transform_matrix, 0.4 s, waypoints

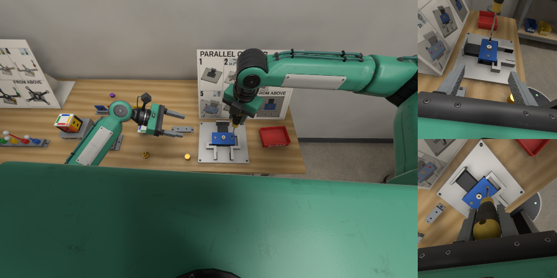R 449 -75 194, 0 1 -100, -52 -86 -1, 33. L 444 134 133, 6 -90 -43, -100 -6 0, 74. Base. Head 4 63. Camera 117 4 677, 45 3 -89, 6 -100 0
right matrix: 0.855 -0.518 -0.002 0.449 -0.518 -0.855 0.010 -0.075 -0.007 -0.008 -1.000 0.194; gripper: 0.033
left matrix: 0.026 -0.998 0.057 0.444 -0.431 -0.063 -0.900 0.134 0.902 -0.001 -0.432 0.133; gripper: 0.074
base: 0.000 0.000 0.000
head: 0.062 1.100

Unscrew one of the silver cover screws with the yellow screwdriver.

right matrix: 0.934 0.357 -0.004 0.448 0.357 -0.934 0.006 -0.076 -0.002 -0.007 -1.000 0.192; gripper: 0.000
left matrix: 0.026 -0.998 0.057 0.444 -0.431 -0.062 -0.900 0.134 0.902 -0.001 -0.432 0.133
head: 0.060 1.098
